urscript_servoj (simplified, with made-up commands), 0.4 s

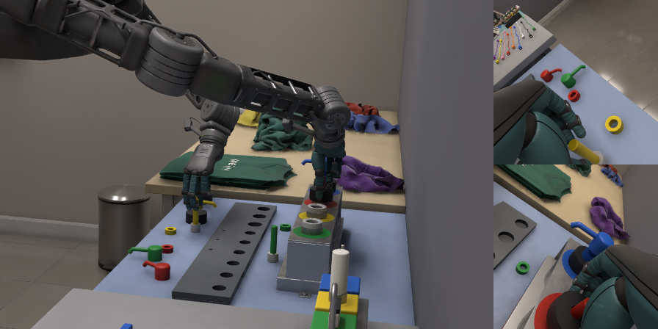R joints 66 3 -85 44 102 -53 -59, 597 75 132, 0 -1 -100, 5 100 -1, 42, tips 16 16 124, 23 74 125, 5 73 125, -10 42 56. L joints 22 51 -63 115 71 -53 -52, 308 105 70, 0 0 -100, 13 99 0, 25, tips 15 -27 124, 24 -67 126, 6 -67 125, -10 -40 66. Torso joints 462. Base. Camera 712 -1510 559, -17 96 -23, 98 19 4
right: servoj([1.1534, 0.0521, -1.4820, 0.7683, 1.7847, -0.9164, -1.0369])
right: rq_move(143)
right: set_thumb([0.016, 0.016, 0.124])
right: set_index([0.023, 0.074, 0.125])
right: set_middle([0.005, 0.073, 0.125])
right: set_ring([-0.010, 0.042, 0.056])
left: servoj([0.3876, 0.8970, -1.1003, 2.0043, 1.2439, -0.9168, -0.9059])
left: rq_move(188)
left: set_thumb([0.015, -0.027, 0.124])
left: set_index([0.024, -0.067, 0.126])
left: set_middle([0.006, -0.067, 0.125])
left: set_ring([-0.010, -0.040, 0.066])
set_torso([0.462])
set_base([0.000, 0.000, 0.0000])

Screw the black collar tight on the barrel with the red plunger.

right: servoj([1.2013, 0.1971, -1.6515, 1.1142, 1.3479, -0.6338, -0.0662])
right: rq_move(182)
right: set_thumb([0.019, 0.061, 0.107])
right: set_index([0.021, 0.050, 0.118])
right: set_middle([0.005, 0.050, 0.116])
left: servoj([0.3876, 0.8970, -1.1005, 2.0059, 1.2425, -0.9178, -0.9036])
left: rq_move(187)
left: set_thumb([0.015, -0.027, 0.125])
left: set_middle([0.006, -0.067, 0.126])
set_base([0.000, 0.000, -0.0001])
